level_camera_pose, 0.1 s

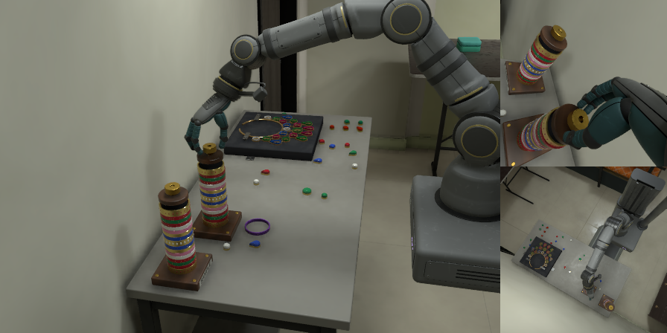R -106 494 1007, 1 100 2, -92 2 -38, 38, tips 13 14 105, 18 65 106, 4 65 105. Base. Camera 709, -2 48 88, 100 4 0
R474624502501600502408502462038t500500500i500500500m500500500 B500500500

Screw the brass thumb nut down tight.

R473623502500600500440500420027t500506500i500494500m500495500
